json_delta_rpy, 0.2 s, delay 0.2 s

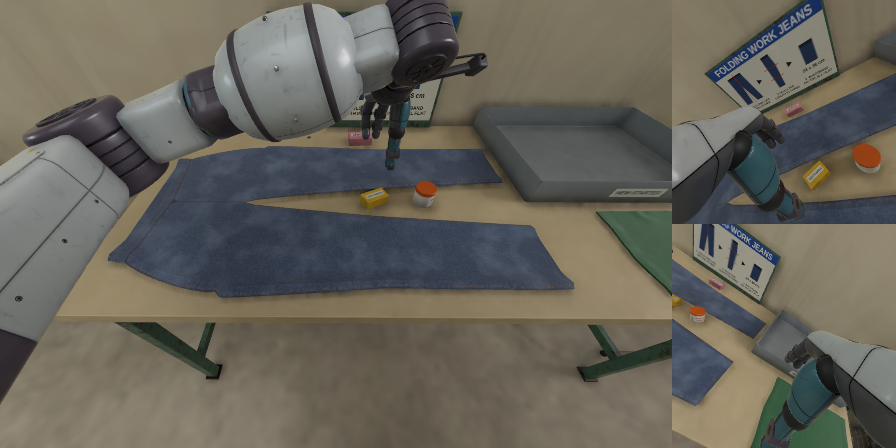R 515 -651 1099, 0 0 -100, 100 0 0, 119, tips 21 -14 152, 30 130 154, 6 130 155. L 736 -98 1005, 0 0 -100, -98 -21 0, 99, tips 22 1 153, 30 -118 155, 6 -119 154. Base. Head 0 49. Camera 235 0 1311, 66 0 -75, 0 -100 0

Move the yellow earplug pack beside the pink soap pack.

{"left": {"position": {"x": 6.6, "y": -2.4, "z": -20.0}, "rotation": {"roll": 0.0, "pitch": 0.1, "yaw": 3.3}, "grip": 0.72, "thumb": {"thumb_x": 0.6, "thumb_y": -3.1, "thumb_z": 0.0}, "index": {"index_x": 0.0, "index_y": 1.0, "index_z": 0.0}, "middle": {"middle_x": 0.0, "middle_y": 3.7, "middle_z": 0.0}}}
